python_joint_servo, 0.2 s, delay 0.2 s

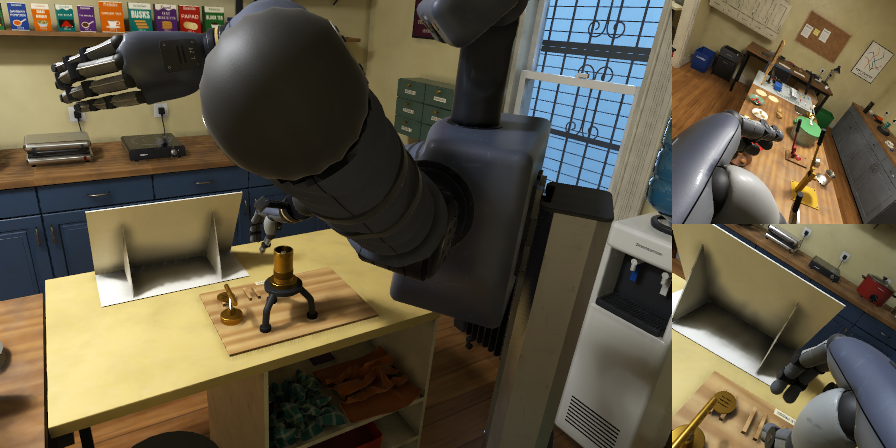R joints 62 42 -85 116 13 -91 108, 557 -169 231, 31 4 -95, 83 -50 25, 26, tips 15 26 124, 24 67 125, 7 67 125, -10 40 66, -21 39 60. L joints 5 122 40 140 -112 90 -18, 434 308 681, 92 -14 -37, -19 -98 -9, 96, tips 15 12 123, 21 -106 124, 4 -106 125, -13 -107 122, -28 -104 102. Torso joints 890. Base. Camera -84 744 760, 39 -83 -39, -89 -45 4
right.servo_j([1.084, 0.729, -1.479, 2.029, 0.225, -1.592, 1.892])
right.gripper.move(0.026)
right.move_thumb(0.015, 0.026, 0.124)
right.move_index(0.024, 0.067, 0.125)
right.move_middle(0.007, 0.067, 0.125)
right.move_ring(-0.010, 0.040, 0.066)
right.move_little(-0.021, 0.039, 0.060)
left.servo_j([0.093, 2.123, 0.701, 2.444, -1.952, 1.569, -0.306])
left.gripper.move(0.096)
left.move_thumb(0.015, 0.012, 0.123)
left.move_index(0.021, -0.106, 0.124)
left.move_middle(0.004, -0.106, 0.125)
left.move_ring(-0.013, -0.107, 0.122)
left.move_little(-0.028, -0.104, 0.102)
torso.move(0.890)
base.move(0.000, 0.000, 0.000)

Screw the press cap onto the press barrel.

right.servo_j([1.115, 0.750, -1.534, 1.952, 0.217, -1.312, 1.661])
right.move_index(0.024, 0.067, 0.126)
right.move_ring(-0.010, 0.041, 0.066)
